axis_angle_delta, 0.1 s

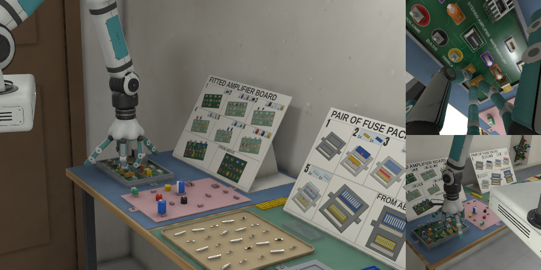R 415 259 38, 0 0 -100, 31 -95 0, 19, tips 0 -17 146, 112 -37 129, 10 15 146, -10 14 146, -112 -37 129. Base. Camera 228 -1583 650, 21 94 -27, 98 -22 0

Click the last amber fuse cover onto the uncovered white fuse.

position: 0.5 -0.8 0.9; rotation: -0.03 0.03 1.00 2.5; gripper: 2.5; thumb: 0.0 -0.4 0.1; index: 0.0 0.0 0.0; middle: 0.3 0.2 0.1; ring: -0.2 0.3 0.1; little: 0.0 0.0 0.0
base: 0.0 0.0 0.0
